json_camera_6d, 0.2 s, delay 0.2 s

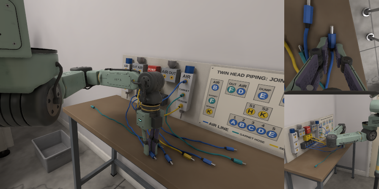R 27 199 496, -1 98 20, -84 10 -54, 14. Base. Camera 353, 8 -95 -29
{"arm": {"position": [0.027, 0.199, 0.496], "rotation": [0.548, 0.173, -0.819, -0.837, 0.097, -0.539], "gripper": 0.014}, "base": [0.000, 0.000, 0.000]}

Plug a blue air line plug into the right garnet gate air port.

{"arm": {"position": [0.026, 0.186, 0.492], "rotation": [0.549, 0.172, -0.818, -0.836, 0.090, -0.541], "gripper": 0.000}, "base": [0.000, 0.000, 0.000]}
